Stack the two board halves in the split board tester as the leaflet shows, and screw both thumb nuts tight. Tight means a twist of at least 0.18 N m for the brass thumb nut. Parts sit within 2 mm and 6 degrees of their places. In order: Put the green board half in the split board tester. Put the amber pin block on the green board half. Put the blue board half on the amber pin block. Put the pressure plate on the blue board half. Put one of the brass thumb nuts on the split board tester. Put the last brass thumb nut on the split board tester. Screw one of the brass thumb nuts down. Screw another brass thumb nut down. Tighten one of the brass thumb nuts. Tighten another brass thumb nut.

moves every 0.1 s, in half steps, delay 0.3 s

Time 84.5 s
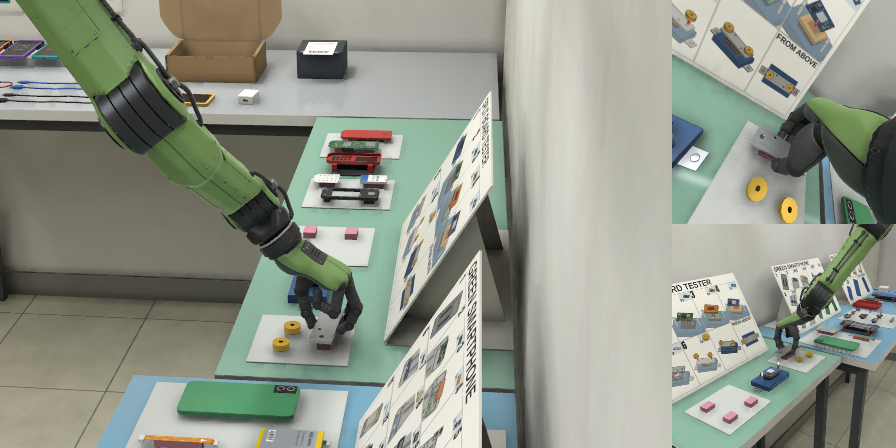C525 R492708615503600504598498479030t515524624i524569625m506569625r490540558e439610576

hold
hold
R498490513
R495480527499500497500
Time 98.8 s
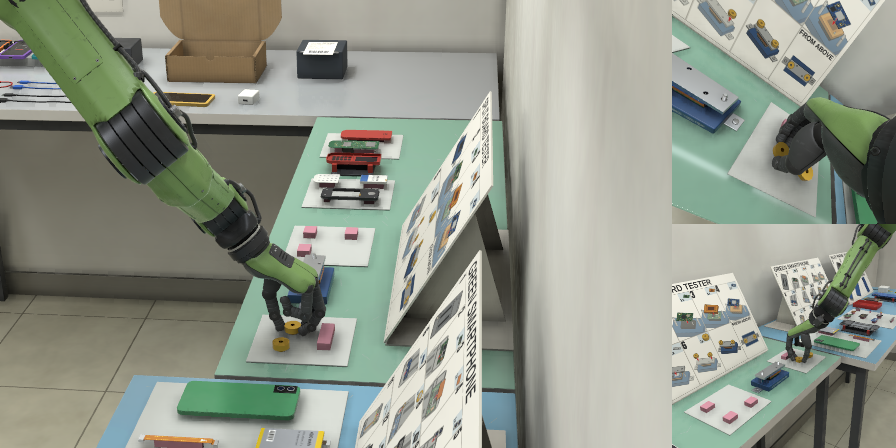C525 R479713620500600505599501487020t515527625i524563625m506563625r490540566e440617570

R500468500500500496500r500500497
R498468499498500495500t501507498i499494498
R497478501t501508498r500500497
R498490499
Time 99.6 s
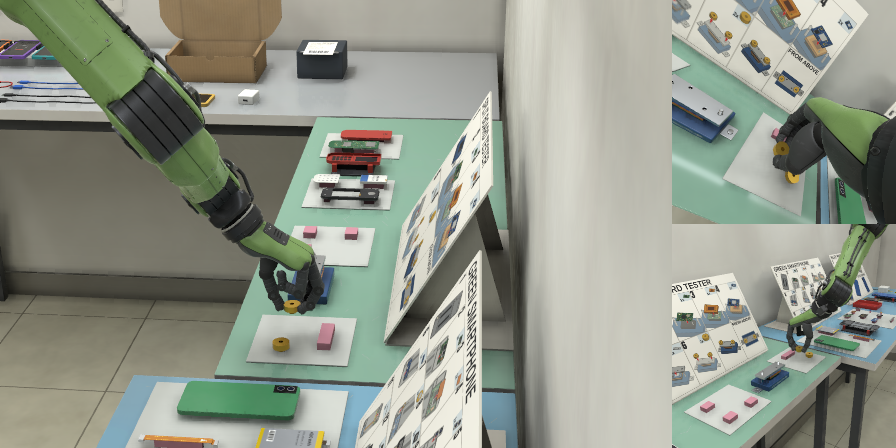C525 R479704620504600504599496487019t515529624i524562625m507563625r490540559e445610568

R502486514499500497500
R504480531500500496500r500501499
R506478550500500496500t501510498m500497499r500501499
R508484569
R513492585i499494499
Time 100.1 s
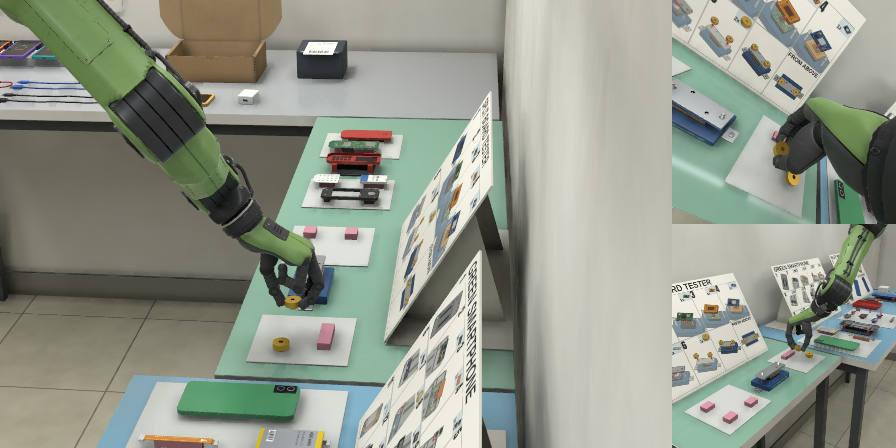C525 R480702622506600504599495487019t515529624i524563625m507563625r490542556e446610568

R515496595i499493498
R516498598501500503500m499496498
R517498596500500504500
R515496590500500504500
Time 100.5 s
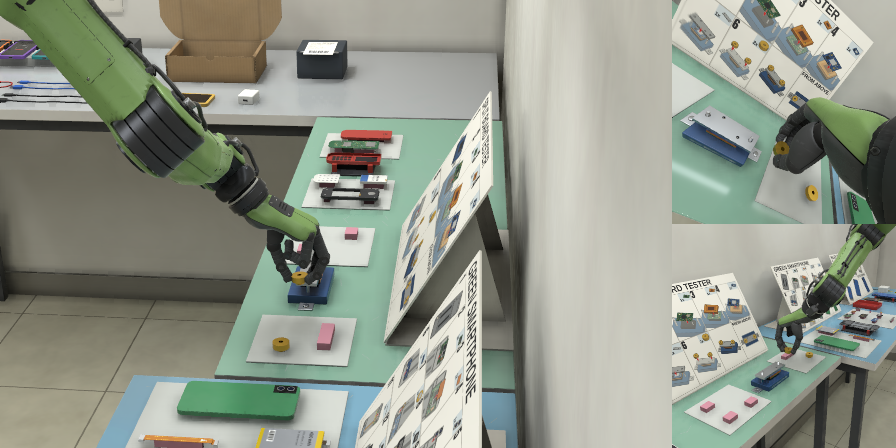C525 R482699637508600504599493487019t515530624i524563626m507563625r490543556e444618576

R512496578502500505500
R512496562502500505500
R507502544
R504510524501500503500
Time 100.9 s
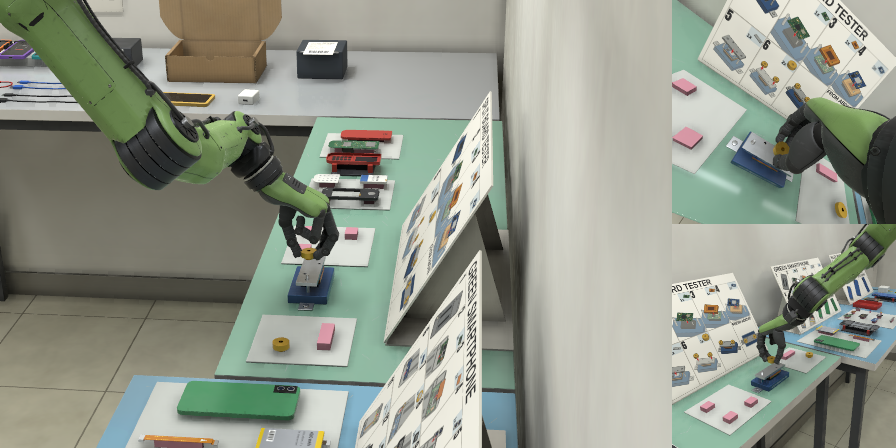C525 R485699658504600504599497486018t515529625i524562625m506563624r490543556e440629593

R502512510501500503500
hold
R500500500m500498499
hold
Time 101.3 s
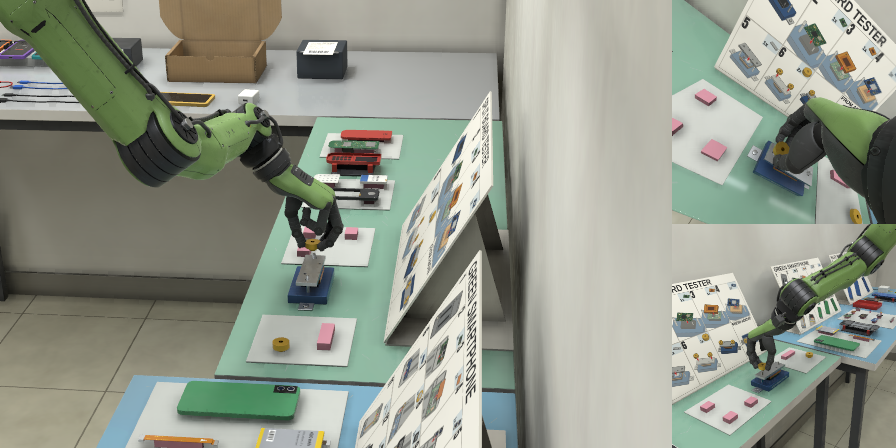C525 R486700666500600504599500486018t515529625i524562625m506563624r490543556e439632603

hold
hold
R502502501
hold
R499502502
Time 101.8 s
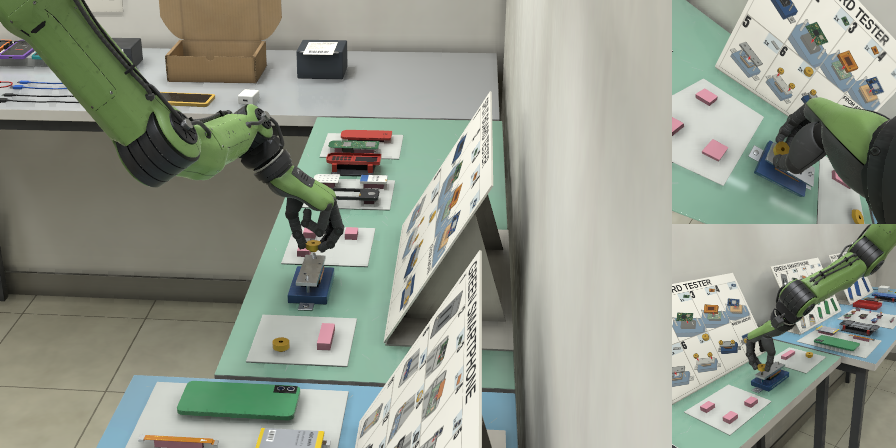C525 R486701666500600505599501486018t515529625i524562625m506563624r490543556e439633604

R499502502
R500504500
R500504500
R499504502500500500500
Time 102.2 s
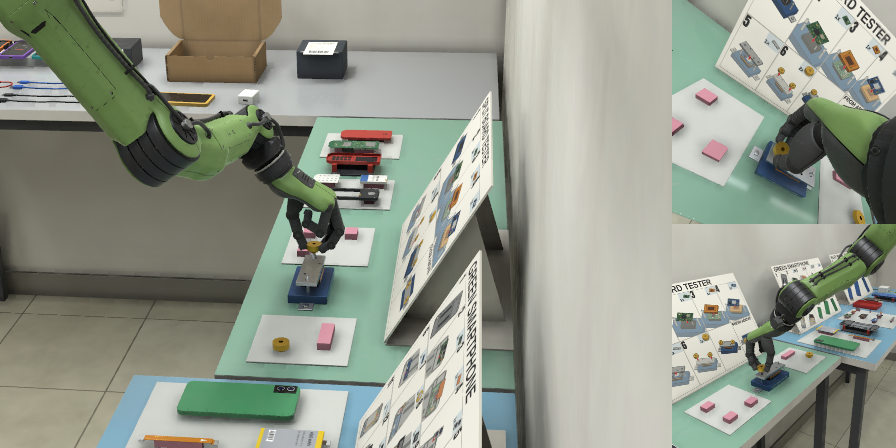C525 R487701666500600505599501486018t515529625i524562625m506563624r490543556e439633604

hold
R498502499500500500500
R498504499
R500506500
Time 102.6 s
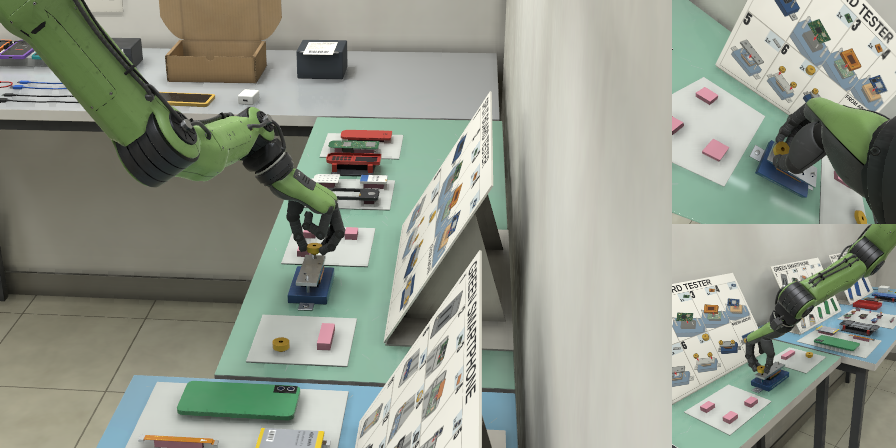C525 R487702667499600505599501486018t515529625i524562625m506563624r490543556e438633604

R500506500500500500500
hold
R500498500
hold
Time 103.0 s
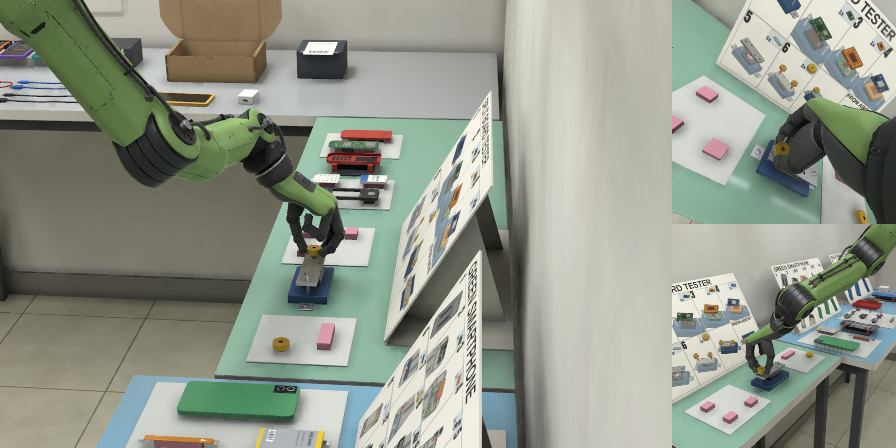C525 R487703666499600505599502486018t515529625i524562625m506563624r490543556e438633605

hold
hold
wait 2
Rt501506499i499497499m500498500
Rt500501500i500499500m500499500
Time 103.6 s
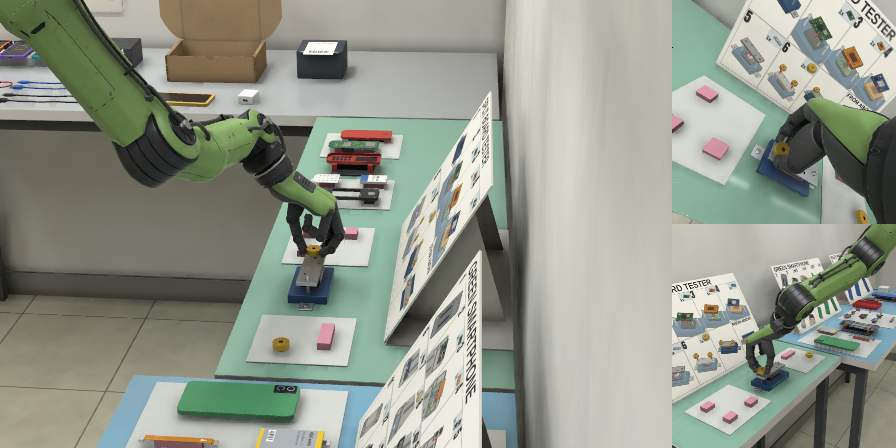C525 R487703666499600505599502487019t514529625i524562625m506563625r490543556e438633604

R499500502t500499500i500501500m500501500
Rt500498500i500503500m500503500
Rt500497500i500504500m500504500
R500500500t501493500i500508500m500508500r500499502
Rt501493500i500508500m500507500r500499505
Rr500498508
Rm501502500r500498506
Rr500499505
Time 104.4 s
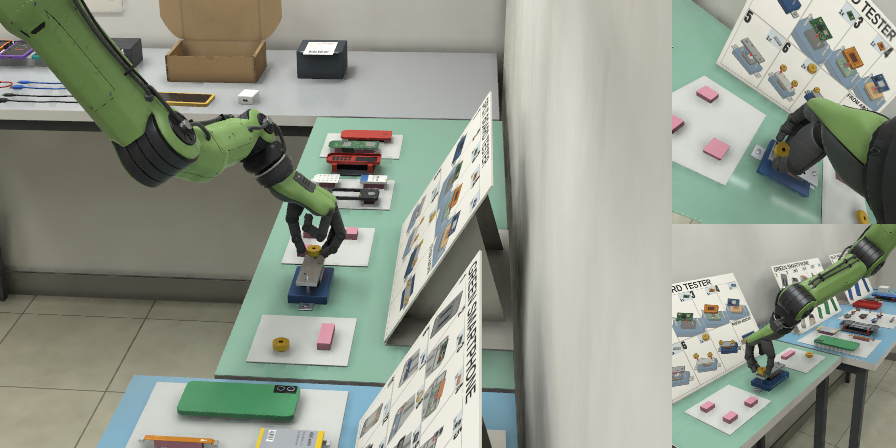C525 R487703667499600505599502487028t514525625i524567625m506568625r490542556e438633605

hold
Rr500500502
R500496500
R500488500
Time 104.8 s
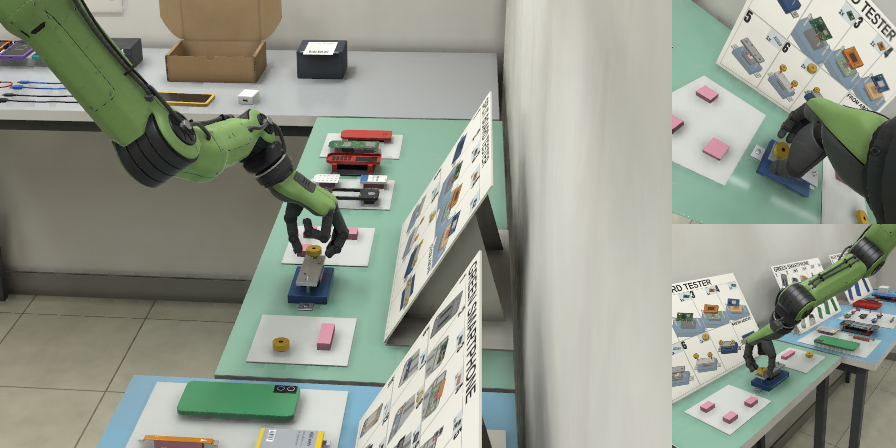C525 R487703666499600505599502487038t515520625i524573625m506573625r490540564e438633605

R498482499499498497500
R497480496499498497500
R497480492499500497500
R497484487499500497500
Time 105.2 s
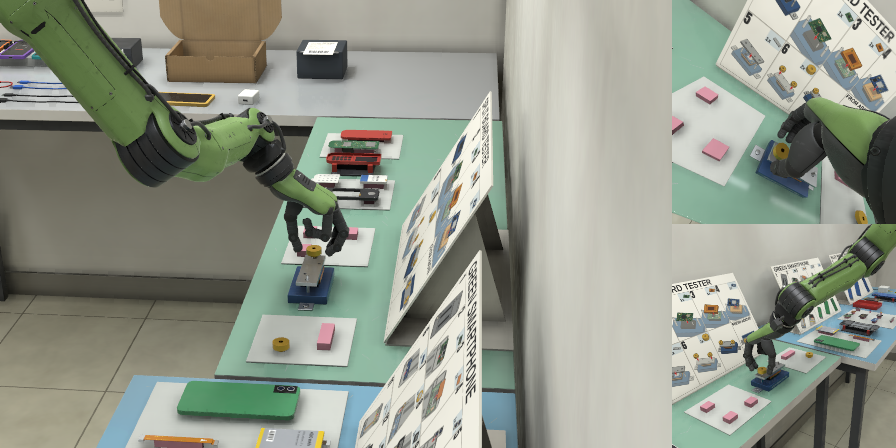C525 R487702666500600505599501486038t515520625i524573625m507573625r490540566e438633604

R497490487499500497500
hold
R498498499
hold
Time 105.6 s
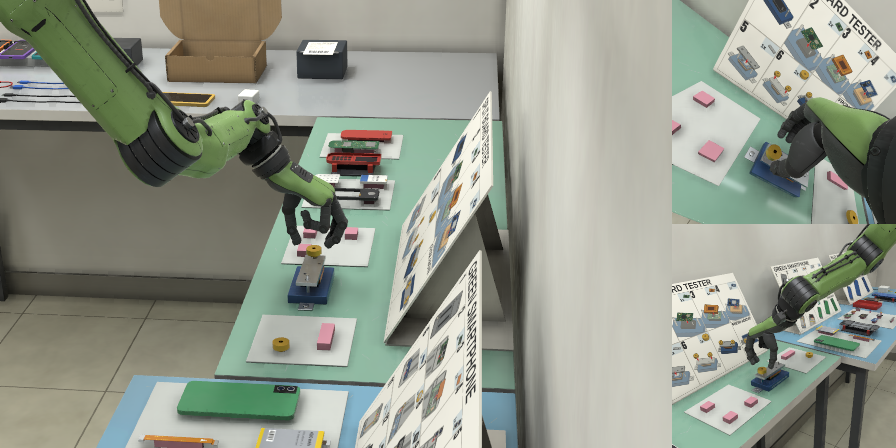C525 R486698665502600504599499487038t515520625i524573625m507573625r490540566e440631601

hold
R495500484501500498500
R491498464500500496500
R486496444500500496500
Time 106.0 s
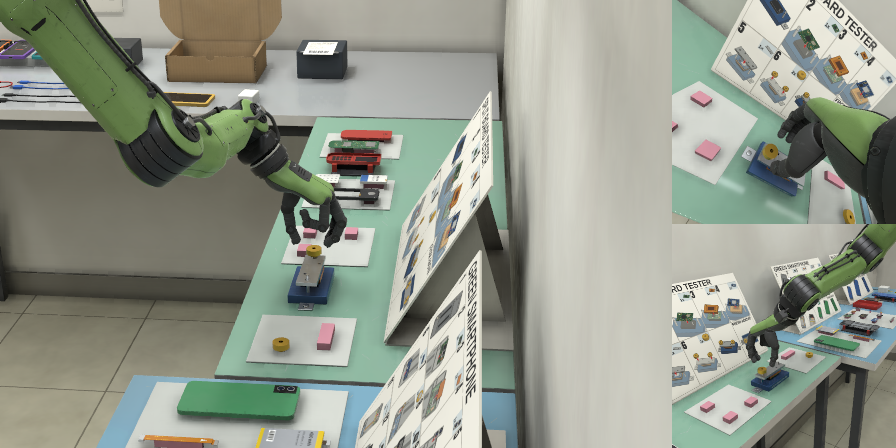C525 R486697664503600504599498487038t515520625i524573625m507573625r490540566e440631600

R482496428501500494500
R479496413498500495500
R477496403498500495500
R475496398
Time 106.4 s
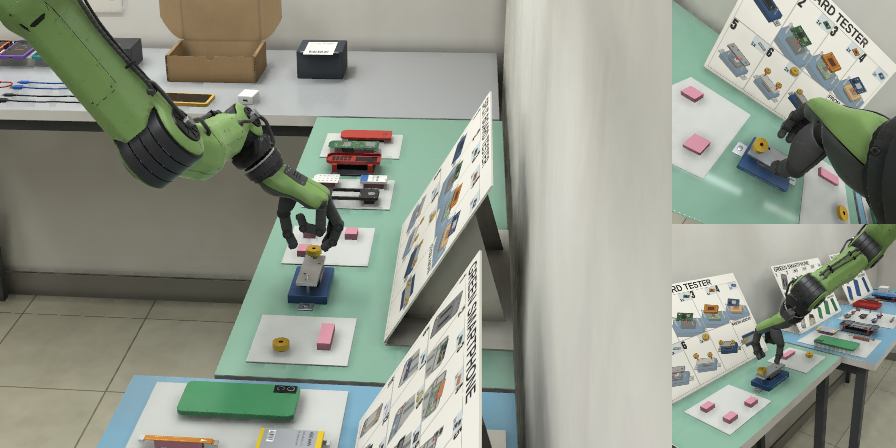C525 R485697657505600504599496487038t515520625i524573625m507573625r490540566e441629593

R475494398
R477494399
R477494403501500503500
R480496411500500504500
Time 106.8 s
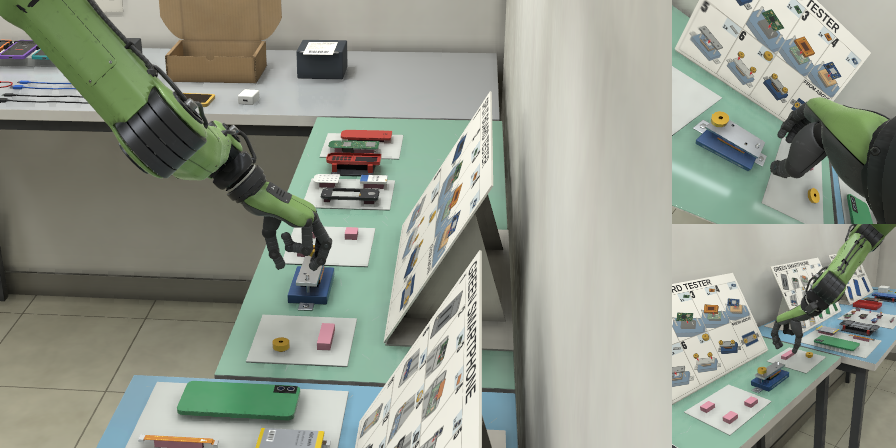C525 R480696637509600504599492487038t515520625i524573625m507573625r490540566e445617576

R480498423499500506500
R484500443501500507500
R489500459499500506500
R494500477
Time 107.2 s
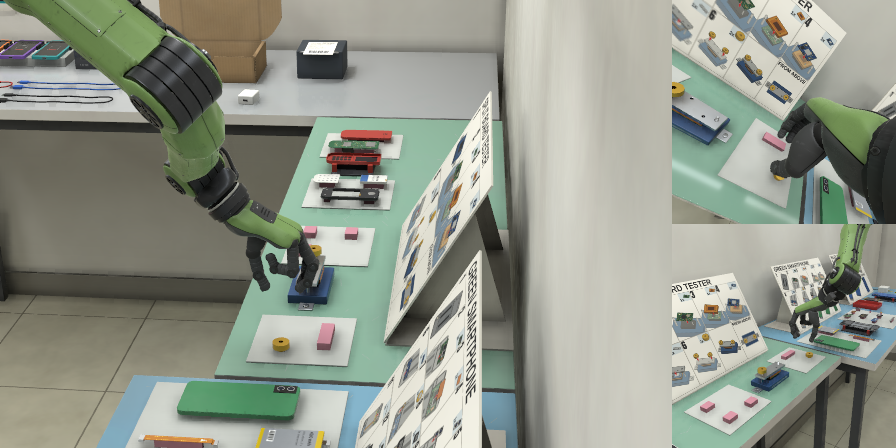C525 R476694616507600504599493487038t515520625i524573625m507573625r490540566e452598566

R496500491
hold
hold
R500502500
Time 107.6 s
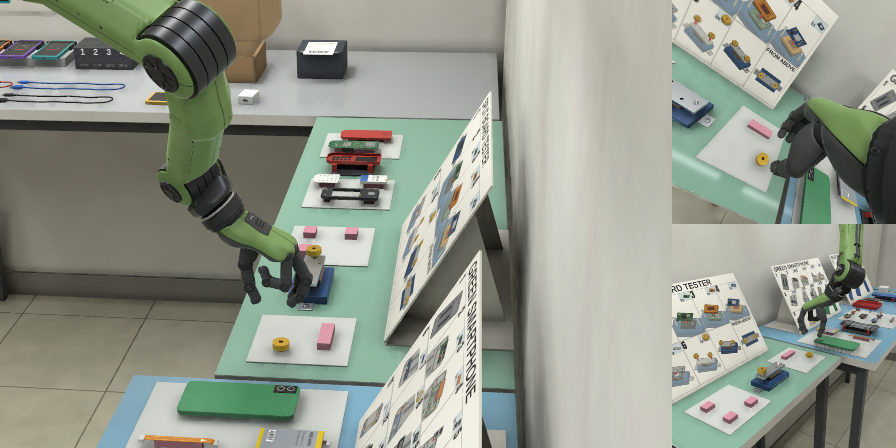C525 R474694607503600504599497487038t515520625i524573625m507573625r490540566e456589566

R500510500e500512500
R500526500e500526500
R498542499e496542498
R498548499e496548498
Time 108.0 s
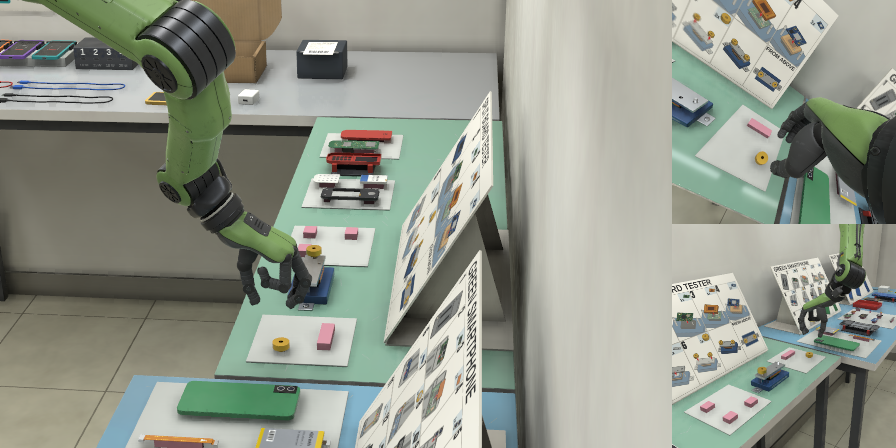C525 R473694606503600504599497487038t515520625i524573625m507573625r490540566e456589566

R500544500e502542501
R500532500e504530504
R497514501e504514502
hold
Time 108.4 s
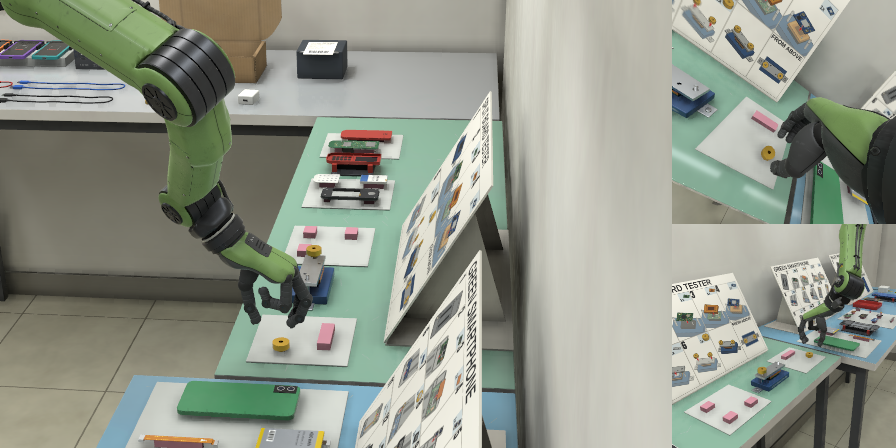C525 R473703606503600504599497487038t515520625i524573625m507573625r490540566e455597565

R500500500
hold
hold
R507508504
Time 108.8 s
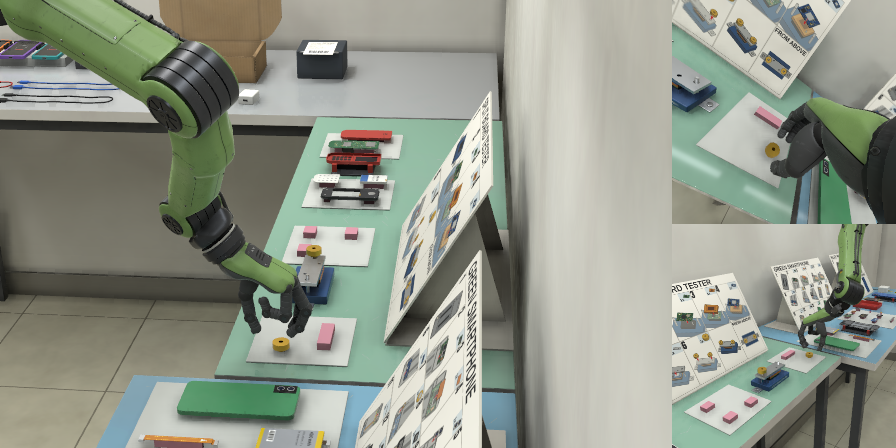C525 R473706606503600504599497487038t515520625i524573625m507573625r490540566e456601566

R513516506
R511522505502502501500
R507524504
R504524500501500503500
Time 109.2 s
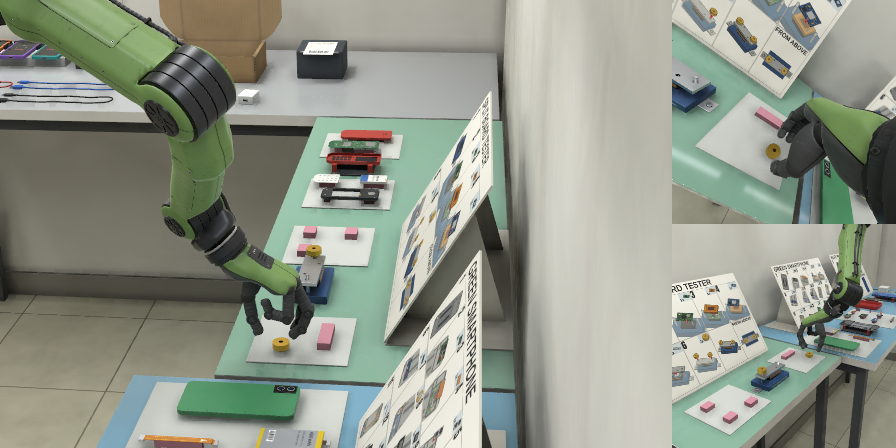C525 R474707607503600504599497487038t515520625i524573625m507573625r490540566e455602565

R502518501
R501508503
R500502500500500500500
R500500500
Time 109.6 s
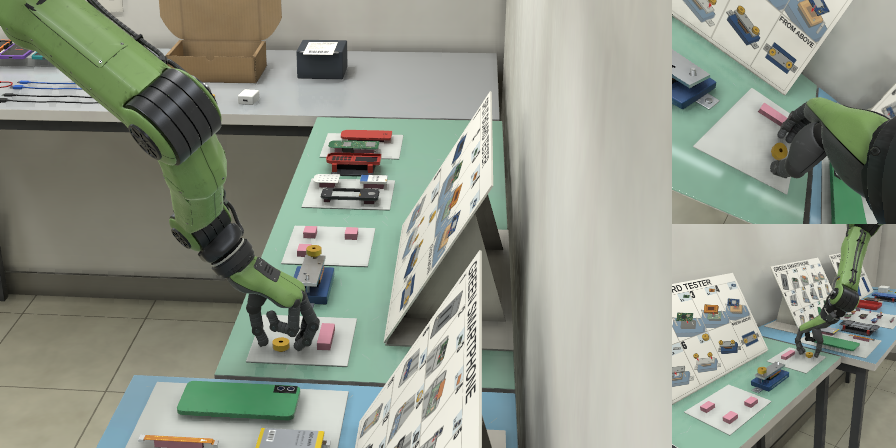C525 R476712607502600505599499487038t515520625i524573625m507573625r490540566e451609563

Rt500506499i500496500m500497500
Ri500495500m500496500
Rt500506500i500495500m500496501
Rt500504500i500495500m500496500
Rt500503500i500495500m500495500
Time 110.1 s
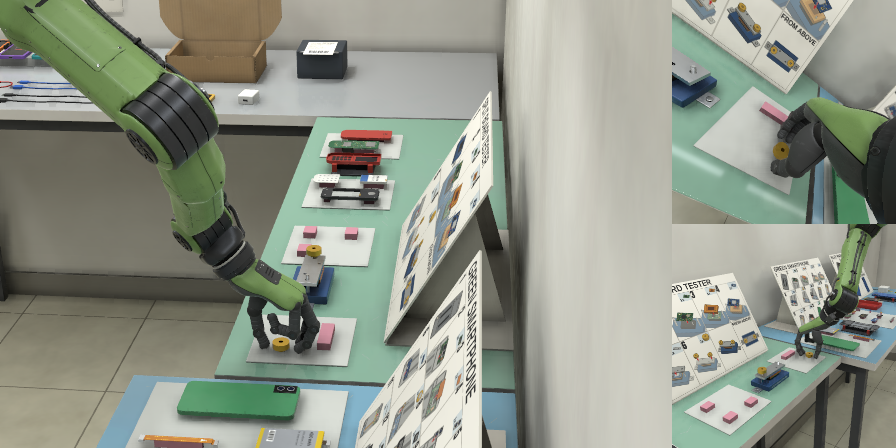C525 R476713607501600505599499487037t515521625i524572625m507573625r490540566e450610563

Rt500504500i500495500m500495500
Rt500504500i500495500m500495500
Rt500499500i500499500m500495500
Rt500501500i499498500m500499500
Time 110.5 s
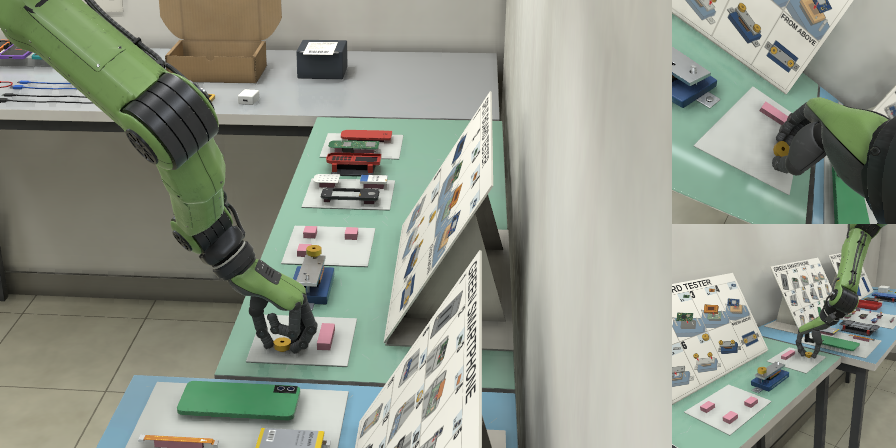C525 R476713607501600505599499487023t515527624i524564625m507566625r490540566e450610563

Rt501506499i499497499m500498499
Rt501511497i499495498m500498498r500500497
R500492500t501509498i499496499
R500482500499500497500i499495499m500497499r500500497
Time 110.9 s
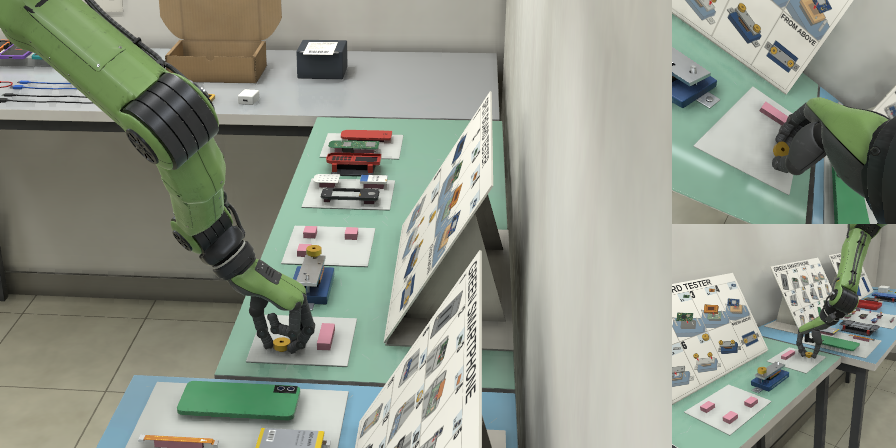C525 R476713607502600505599499487021t515527625i524563626m507563626r490540566e450610563

R498474499r500500497
R497470501500500496500
R497468501500500496500r500500497
R498472499500500496500
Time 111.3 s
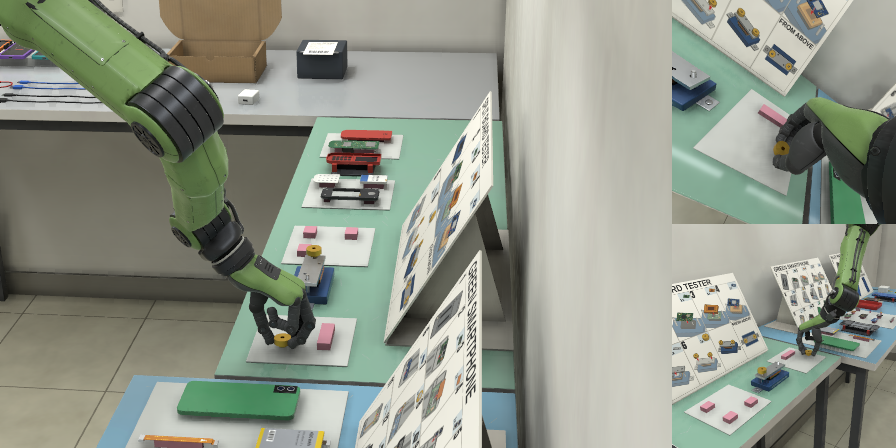C525 R476710607503600505599498487019t515529624i524563626m507563625r490540563e451608564

R498484499499500497500
Rr500501499
hold
hold
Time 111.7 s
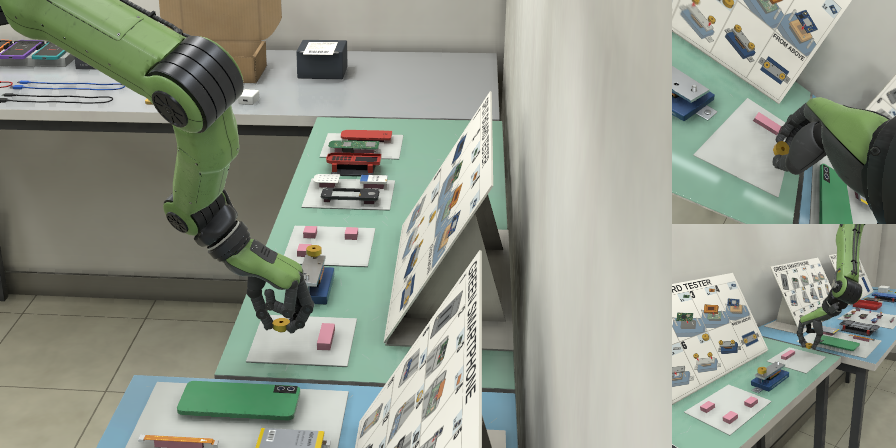C525 R476704607506600505599495487019t515529624i524563626m507563625r490540559e457600567

R500494500t500508498r500501499
R500482500e500482500
R500466500e496468498
R500454500e500456500
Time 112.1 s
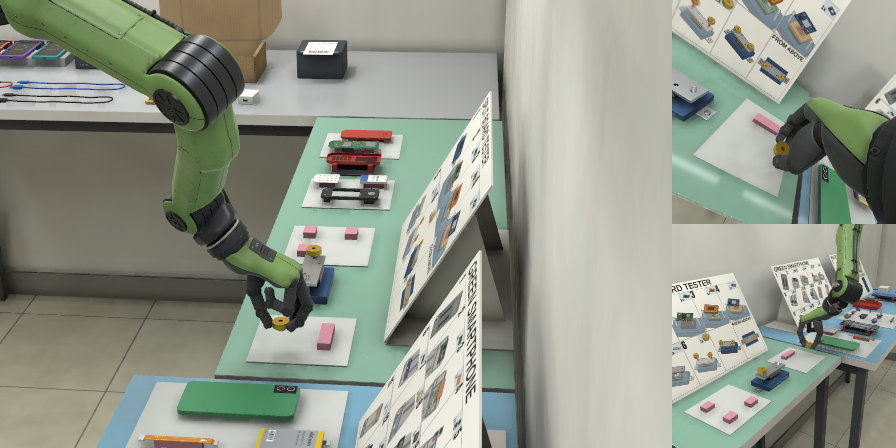C525 R475704607506600504599495487019t515529624i524563626m507563625r490541558e458600568

R499452502e503452504
R499460502e496464496
R500476500e494478495
hold
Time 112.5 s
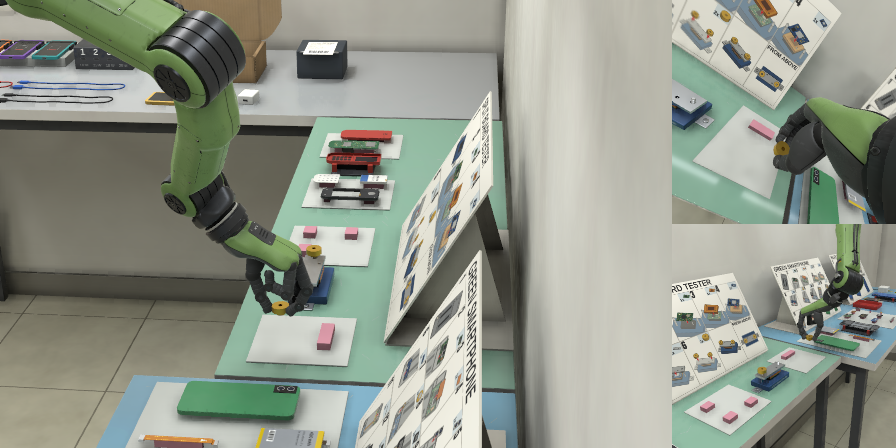C525 R475696607506600504599495487019t514529624i524562626m507563625r490542558e458593568

R500498500
hold
hold
hold
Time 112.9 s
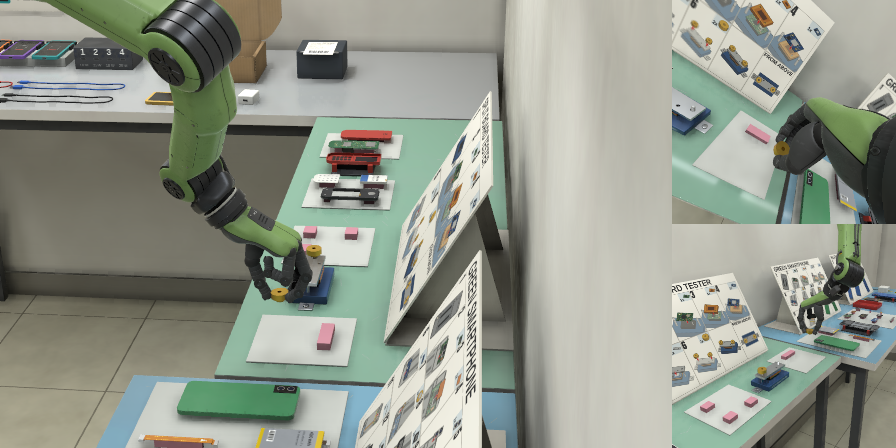C525 R475692607506600504599495487019t514529624i524562626m507563625r490542558e457588567

R502502514499500497500
R504504531
R511508550500500496500
R515510568498500495500
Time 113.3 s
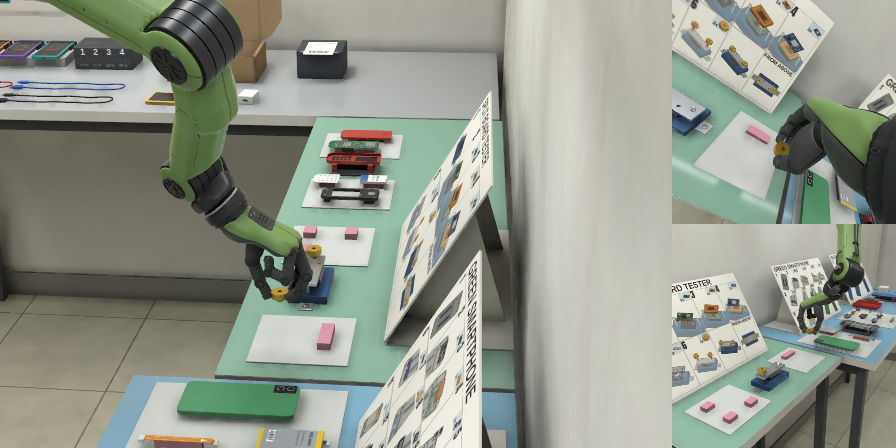C525 R476692608506600504599494487019t514529624i524562626m507563625r490542558e458587568

R518514585
R520516595
R520514598t502508498m499496499
R523512592501500503500t502509498i500494498r500501499
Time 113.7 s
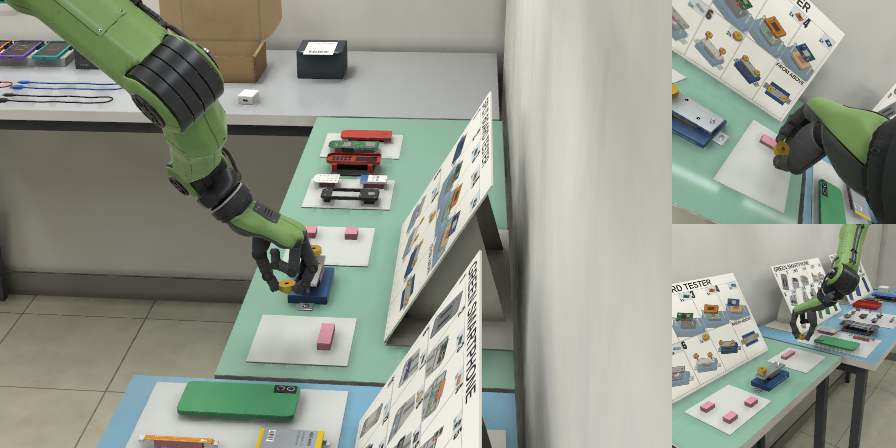C525 R478694620509599503599491487019t514529624i524562626m507563625r490542558e452600567

R520512577t502510497m499495498
R513510558503500504500t502511497r500501499
R509512536
R504514518501500503500i498494498r500500499
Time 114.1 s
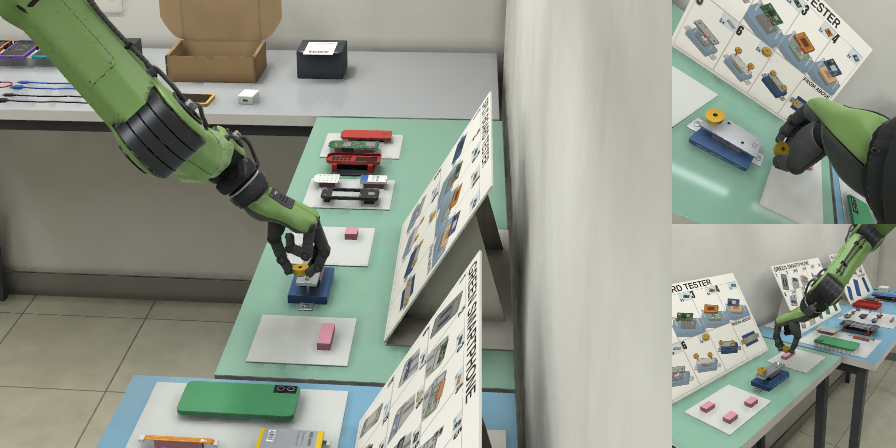C525 R482698640508600503599492487019t515529624i524562626m506563625r490542557e444619577

R502508505t501511498m500497499
R502502501
hold
hold
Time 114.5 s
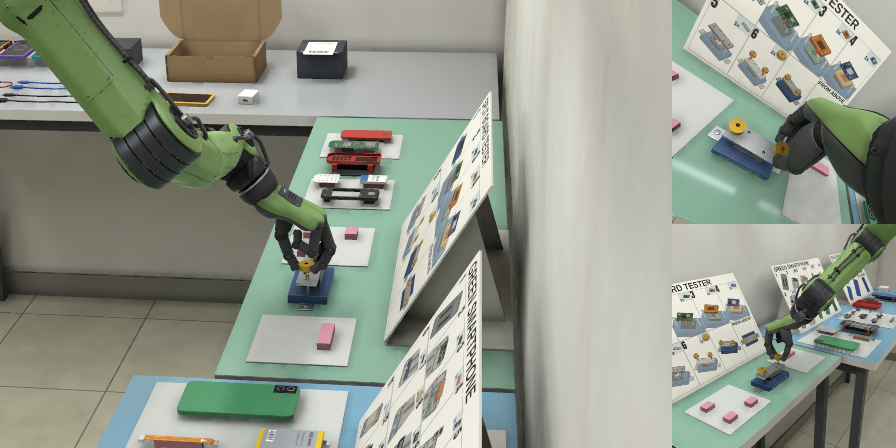C525 R484701647505600504599495487018t515529624i524562626m506562625r490543556e441626585

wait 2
R498500499
R498502499t500510497i499493498
R499504502
R499504502500500500500
Rt500509498
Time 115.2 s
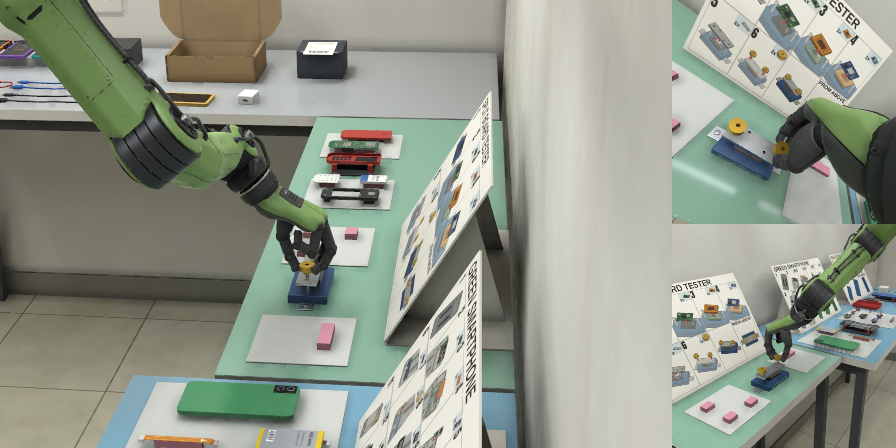C525 R484701647506600504599495487018t515529625i524563626m506562625r490543556e441626585

R500502500t500507498i499495498m500498499
R500504500r500500501
R500504500500500500500i499495499
Rt501508498
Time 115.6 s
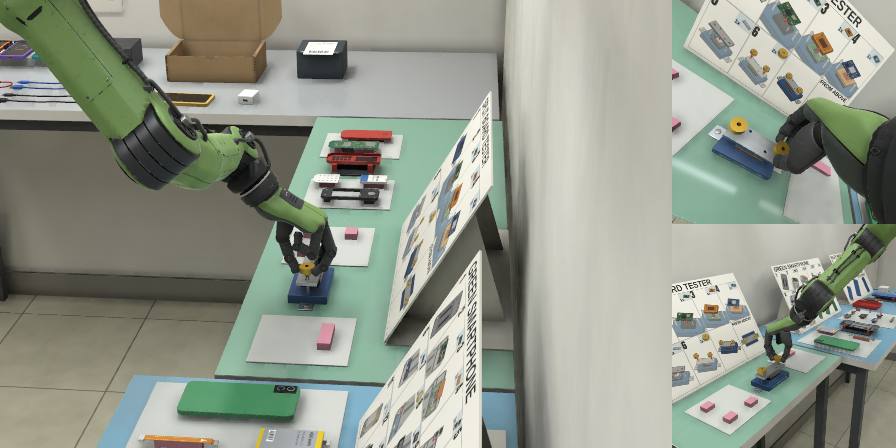C525 R484702647505600504599495487018t514529624i524562626m506563625r490543556e441626586

R499504502
R499506502502500501500
hold
R500498500500500500500t502508498m500496499
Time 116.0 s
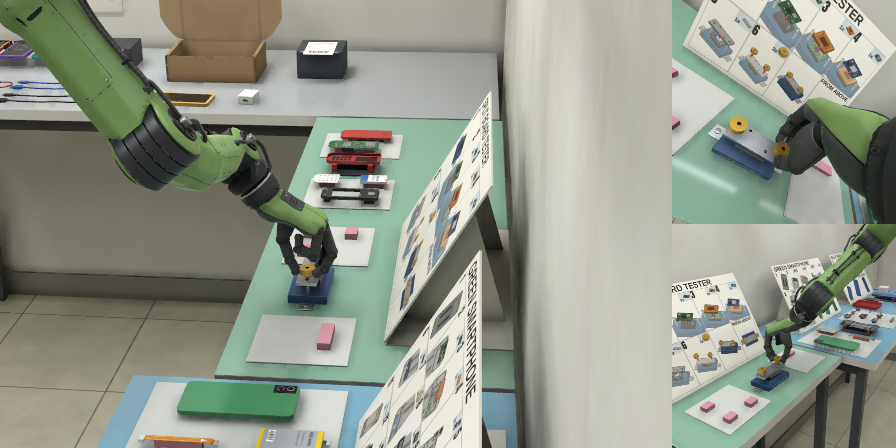C525 R484703647505600504599496487019t514529624i524562626m506563625r490543557e441626586

Rt503509498i499494498
hold
Rr500500499
hold
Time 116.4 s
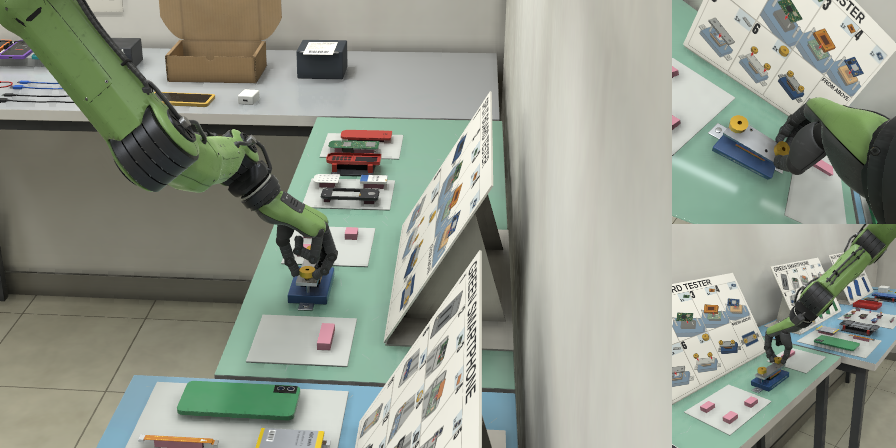C525 R484703647504600504599496487019t513529624i524562626m506563625r490543557e440627586

R499500502
Rt502508499i499495499
Rt501503499i500498499m500499499
Rt500499500i500501500m500501500
Rt500498500i500502500m500502500
Rt500497500i500503500m500503500
Rt500496500i500504500m500504500
Rt501493500i500509500m500508500r500499504
Rr500498506
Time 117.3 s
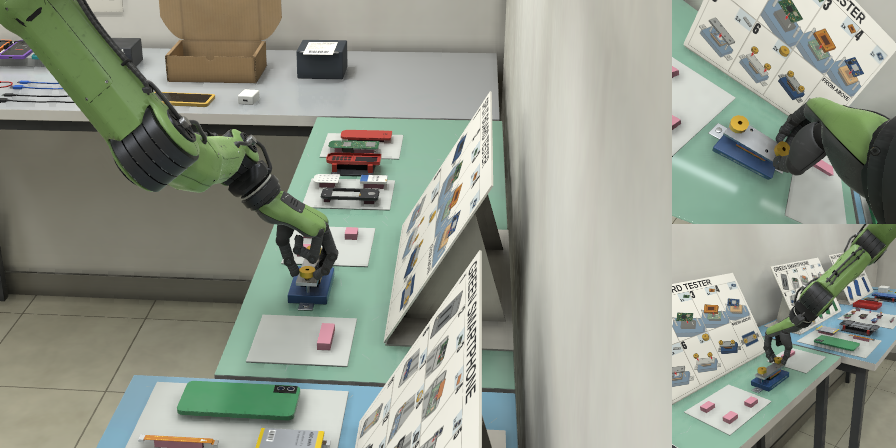C525 R484703647504600504599496487022t514527624i524564626m506565626r490543556e440627586

Rr500497507
Rm501501500r500499505
Rr500500504
R498490499498498499500
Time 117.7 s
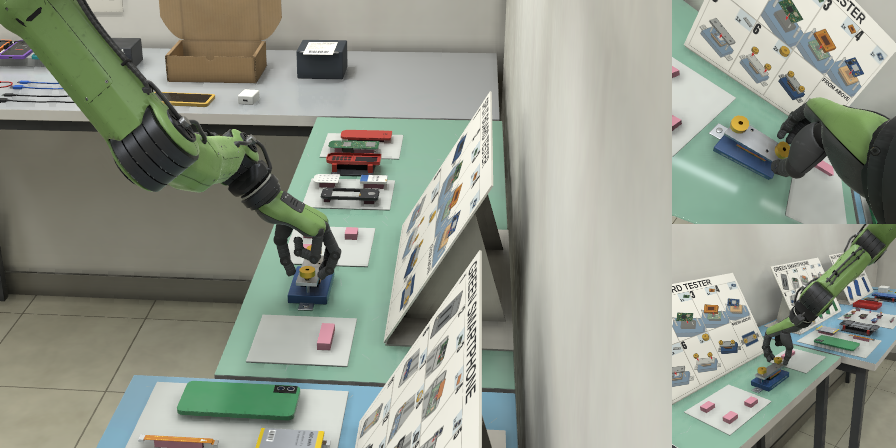C525 R484703647504600504599496487037t514521624i524572626m506573626r490541560e440627586

R498480499499498497500r500500502
R496474500500500496500
R493474501
R493482501
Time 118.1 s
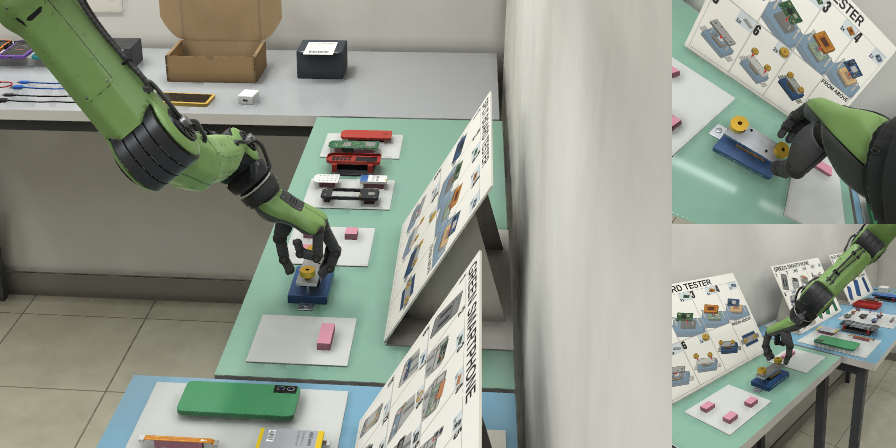C525 R484702647505600504599495487038t514520624i524573626m507573626r490541565e441626586

hold
hold
hold
Rt500498501i499503501m500498499
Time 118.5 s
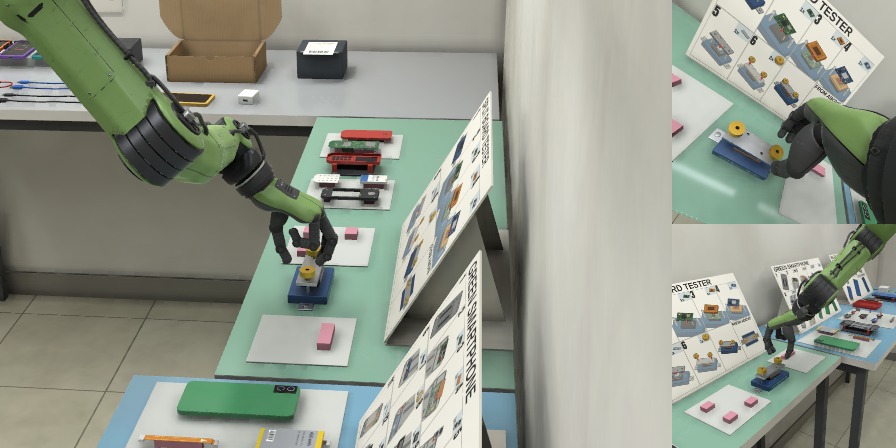C525 R483697647507600504599494487038t514520624i524573626m507573626r490540566e442624584

Rt500489502i497513502m499485490
Rt500478501i495524500m499472471
Rt501473498i494526497m499475459
Rt501479497i494519496m501487465
Rm501497481
Rm501498492
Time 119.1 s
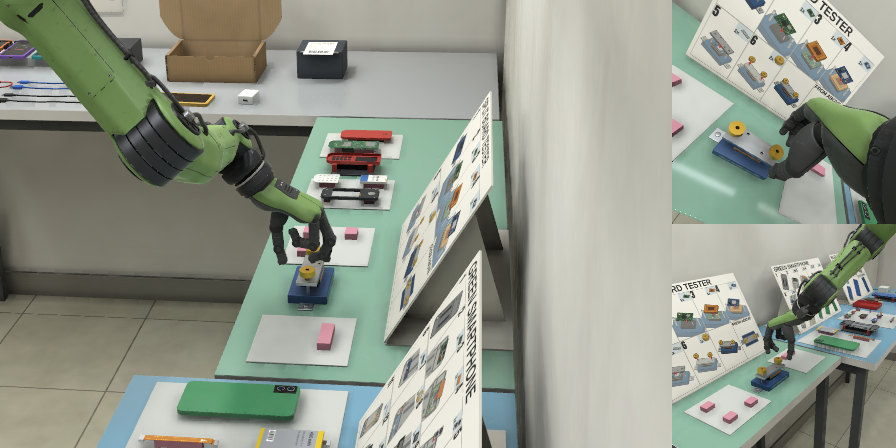C525 R483698647507600504599494487048t514509626i521587628m505557613r490540566e442624584

Rm500500495
hold
hold
R493506501t500508501i500490502m500500499
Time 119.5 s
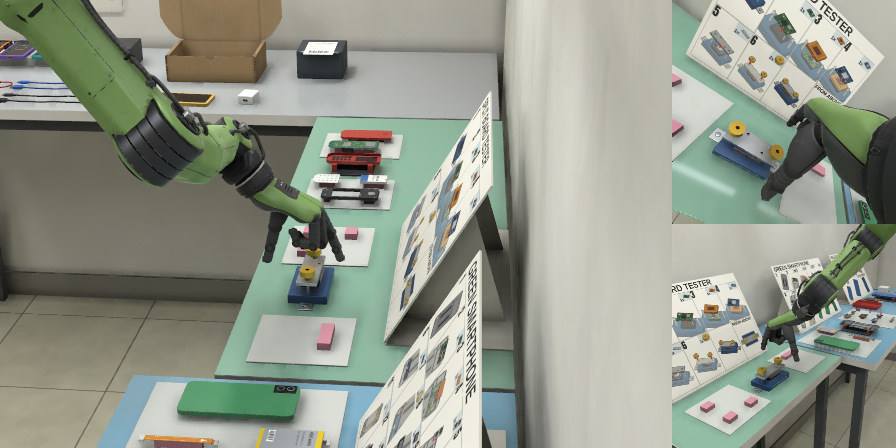C525 R483698647507600504599494487071t515488623i516606624m506543578r490540566e442624584

R488510501501498503500t500516501i500482502
R488516501500498504500t500515501
R491518500500500504500t500511500i500490500
R496520500t500512500i500489500m500500499r500500499
